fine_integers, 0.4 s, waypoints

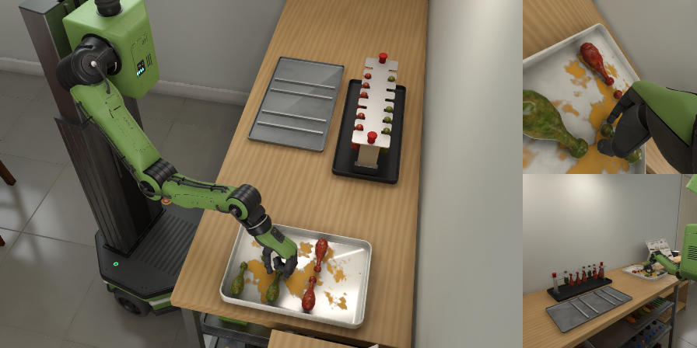R 683 -274 19, 6 -34 -94, 98 19 0, 17, tips 15 24 125, 15 69 125, 7 43 73, -10 40 66. Base. Camera 981 -936 1200, -31 59 -74, 89 45 -1
68288,-27413,1930,18188,21979,-3272,1678,1507,2422,12459,1520,6918,12545,667,4283,7347,-1010,4013,6611,0,0,0

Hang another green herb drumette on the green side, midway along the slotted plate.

68384,-27360,1912,18183,21978,-3264,805,1487,3099,12462,1519,6418,12545,663,4293,7368,-1012,4013,6620,1,0,-4
